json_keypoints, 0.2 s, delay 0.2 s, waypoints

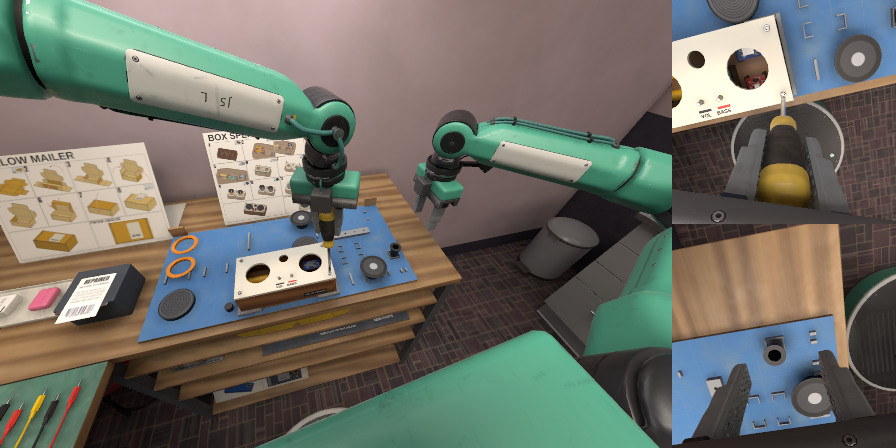R 476 -377 179, 0 0 -100, -100 8 0, 55. L 452 -118 244, 1 -1 -100, -47 -88 1, 29. Base. Camera 133 -29 575, 68 -23 -70, -32 -95 0
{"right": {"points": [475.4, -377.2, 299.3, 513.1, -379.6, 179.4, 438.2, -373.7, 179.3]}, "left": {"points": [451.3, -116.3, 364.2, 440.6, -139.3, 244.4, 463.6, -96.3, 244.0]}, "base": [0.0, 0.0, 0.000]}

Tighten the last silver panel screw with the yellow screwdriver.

{"right": {"points": [475.1, -377.3, 299.6, 513.5, -379.4, 179.9, 438.6, -373.5, 179.4]}, "left": {"points": [451.3, -117.1, 364.0, 456.4, -126.9, 244.1, 448.3, -108.1, 244.0]}, "base": [0.0, -0.1, -0.001]}
